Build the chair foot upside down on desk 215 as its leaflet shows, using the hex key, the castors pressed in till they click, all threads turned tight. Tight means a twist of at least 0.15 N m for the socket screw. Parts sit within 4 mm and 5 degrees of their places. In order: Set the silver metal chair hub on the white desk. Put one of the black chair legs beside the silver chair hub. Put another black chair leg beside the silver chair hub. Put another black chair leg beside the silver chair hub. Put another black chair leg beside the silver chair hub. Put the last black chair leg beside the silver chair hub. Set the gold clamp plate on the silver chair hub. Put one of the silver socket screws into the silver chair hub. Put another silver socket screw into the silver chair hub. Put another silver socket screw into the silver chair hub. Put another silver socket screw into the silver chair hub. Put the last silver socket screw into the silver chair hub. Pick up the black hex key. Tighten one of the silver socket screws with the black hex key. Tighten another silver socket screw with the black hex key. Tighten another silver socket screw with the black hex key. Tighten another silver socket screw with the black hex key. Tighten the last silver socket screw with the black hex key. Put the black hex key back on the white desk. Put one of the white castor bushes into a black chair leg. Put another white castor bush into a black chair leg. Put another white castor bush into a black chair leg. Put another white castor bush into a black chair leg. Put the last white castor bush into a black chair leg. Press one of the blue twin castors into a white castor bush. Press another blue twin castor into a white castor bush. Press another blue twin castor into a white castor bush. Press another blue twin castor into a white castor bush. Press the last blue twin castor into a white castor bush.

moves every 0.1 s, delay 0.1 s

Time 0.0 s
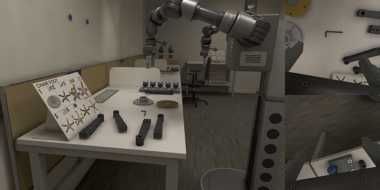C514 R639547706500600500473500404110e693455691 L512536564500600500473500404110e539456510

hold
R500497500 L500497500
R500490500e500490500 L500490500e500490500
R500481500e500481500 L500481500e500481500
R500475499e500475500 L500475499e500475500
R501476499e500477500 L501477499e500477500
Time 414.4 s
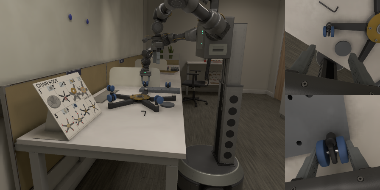C514 R508595749499600494401500516051e556489764 L522531579500600500477500597065e545442526

R500480492500524499500
R500490488499536498500
R498493486499544497500
R499495484500549497500
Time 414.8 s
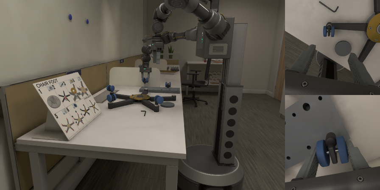C514 R508588746498600494412502548051e558484767 L522531579500600500477500597065e545442526

R499496484500550497500
R499496483500550497500
R499497484500549497500
R499497484500549497500
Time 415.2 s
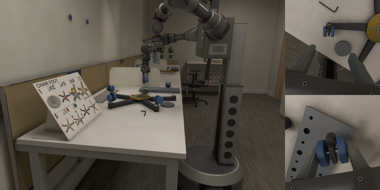C514 R507586740499600495460504592051e557488766 L522531579500600500477500597065e545441526

R499497484500550497500
R499497484500550497500e495506493
R499497483500550498500e495505493
R499498483501550498500
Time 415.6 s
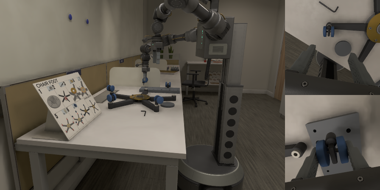C514 R506585734499600495523505597051e556491763 L522531579500600500477500597065e545442526

R499498483501550498500
R499498484500550498500
R499498484500550498500e495502492
R499498484500551498500e492499490
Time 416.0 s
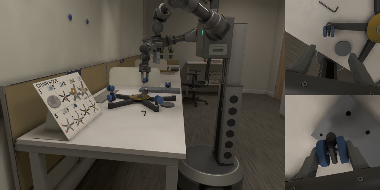C514 R506585728499600497578503563051e554494761 L522531579500600500477500597065e545441526

R499497484500550498500e493494491
R499497484500550498500e494498491
R499497484501550499500e493495490
R499498484501550499500e493498489
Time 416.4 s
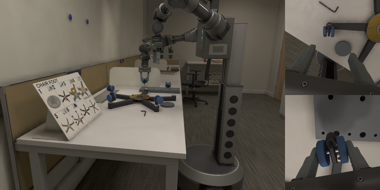C514 R505584722500600497600500502051e552493757 L522531579500600500477500597065e545442526

R499498484501550499500e493496489
R499498484500550499500e494498490
R499498484500550499500e493495489
R499497484500550499500e492497488
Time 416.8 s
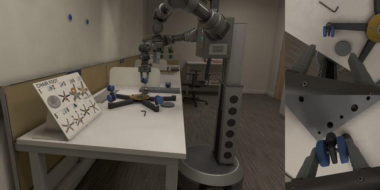C514 R505583716500600499581500442051e549492753 L522531579500600500477500597065e545441526

R498497484500551499500e493495488
R499498484500551499500e493498488
R499498484501550500500e492495487
R499498484501548500500e494498488
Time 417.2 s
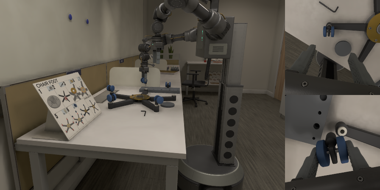C514 R504583710500600499528499404051e546490748 L522531579500600500477500597065e545441526

R499497486501542500500e496502490
R499498491500528500500e498503494
R500500497500512500500
R500500500
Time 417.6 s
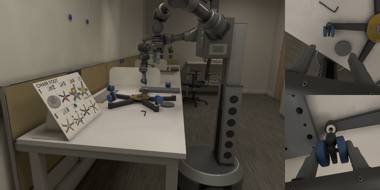C514 R504582705500600500481500402051e544491744 L522531579500600500477500597065e545441526

hold
hold
R503507500
R505514500
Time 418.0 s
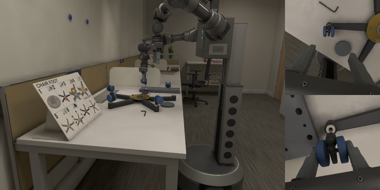C514 R504582705500600500481500402051e544491744 L522531579500600500477500597065e545442526

R505517500500500501500
R502512500
R500509500
R500507500
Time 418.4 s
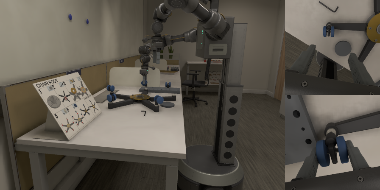C514 R505587705499600500480500402051e545494745 L522531579500600500477500597065e545442526

R501505500
hold
hold
R500500500
hold
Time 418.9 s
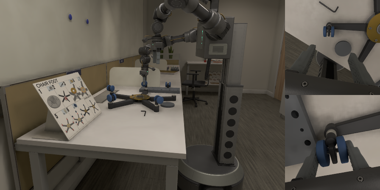C514 R505589705499600500481500402051e545496744 L522531579500600500477500597065e545442526

hold
R500505500
R500510500
R501513500
R500511500
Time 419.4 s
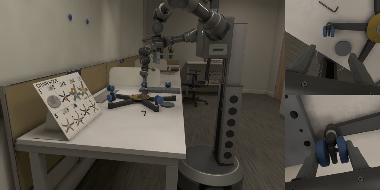C514 R505591705499600500481500402051e545497744 L522531579500600500477500597065e545442526

R501511500
R501513500
hold
hold
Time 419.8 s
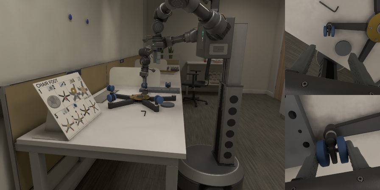C514 R505592705499600500480500402051e545498743 L523531578499600500477500597065e545441526

R501507501
R500502500 L498500500
R500499500
R501498501
R501497501
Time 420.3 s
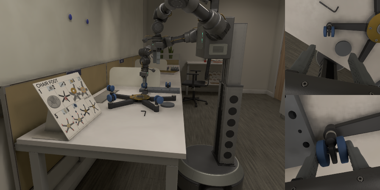C514 R505592705499600500480500402051e545498744 L522531578500600500477500597065e545442526

hold
hold
L501500501
hold
R500498500500500499514
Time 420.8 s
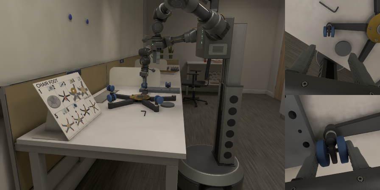C514 R505592705499600500480500402051e545498744 L522531578500600500477500597065e545441526

hold
hold
R501499500
R501491500
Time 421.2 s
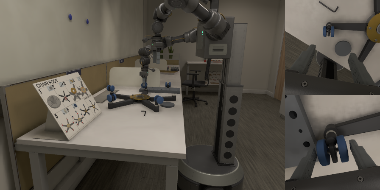C514 R505592705499600500480500402065e545497744 L522531579500600500477500597065e545441526

R500474500e499481505
R501466501500496500500 L501500499
R505473503500488500500 L501499499
R511487506500476500494
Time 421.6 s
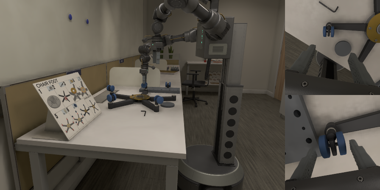C514 R505584705499600500482500402065e545492745 L522531579500600500477500597065e545442526

R516494509500463500500
R519497513500455500500
R522499514500451500500e510488520 L500500501
R523500514500449500500
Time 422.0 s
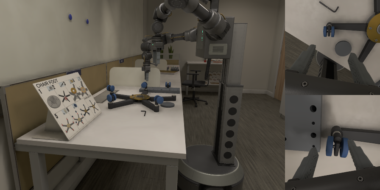C514 R510580708499600500523500403059e547488751 L522531578500600500477500597065e545442526

R522500513500449500500
R522501513500449500500
R521501513500450500500
R521502514499449500500e512491517
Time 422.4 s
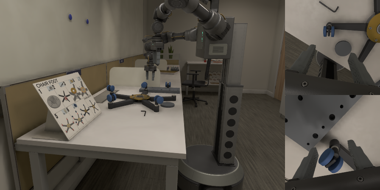C514 R519580713499600499578500437059e551485758 L522531579500600500477500597065e545442526

R521502513499449500500
R522502513500450501500
R522502513500449501500
R522501513500449501500
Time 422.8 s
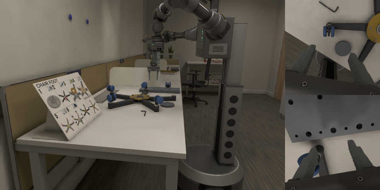C514 R527581718499600498600501499059e556482764 L522531579500600500477500597065e545441526

R522501513500449501500
R522502513500450501500e513494514
R521502513500449501500e513493514 Le500501500
R521502513500449501500e514494515
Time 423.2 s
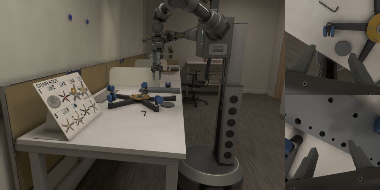C514 R535582723499600497580502560059e561481770 L522531579500600500477500597065e545441526

R522501513500449502500e515496515
R522502513500449502500
R522502513500449502500e521505519
R522502513500449501500e522508519
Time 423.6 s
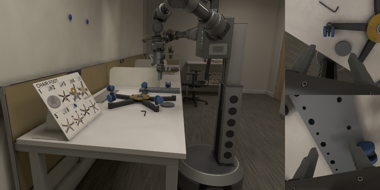C514 R543583728499600497525503597059e567479776 L522531579500600500477500597065e545442526

R522502514500449502500e523505518
R521502513500449502500
R522502513500449502500
R521502513500450502500e525509515
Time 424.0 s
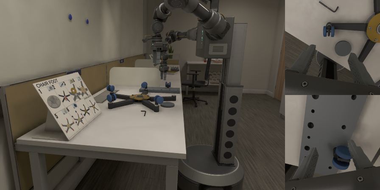C514 R551583733499600496460503591059e575481782 L522531579500600500477500597065e545441526

R521501513500450502500
R521502513500451502500
R520501512500452502500
R516502510500463502500
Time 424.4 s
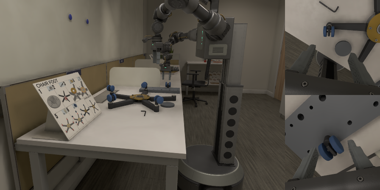C514 R559584738499600495412501548059e584483788 L522531579500600500477500597065e546442526

R509501505500479501500
hold
hold
hold
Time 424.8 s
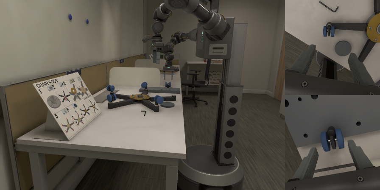C514 R563584741499600495401500516059e589484790 L522531579500600500477500597065e545442526

hold
R500507500499501500500
R500516500
R500530499499500500500
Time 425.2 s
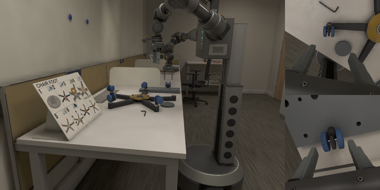C514 R563585740499600495401500516059e589484790 L522531579500600500477500597065e545442526

R500537498e491518494
R500529498
R500515499
hold
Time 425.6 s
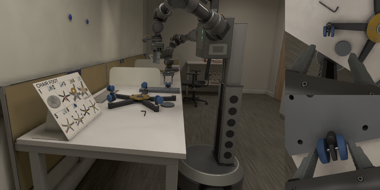C514 R563597740499600494401501516059e586490788 L522531579500600500477500597065e545442526

hold
hold
R500500500500500500460
R500500500500500500460
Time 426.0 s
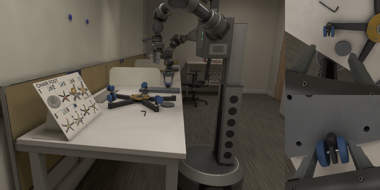C514 R563598740499600494401500516059e586491788 L522531579500600500477500597065e545442526

R500500500500500500460
hold
hold
hold
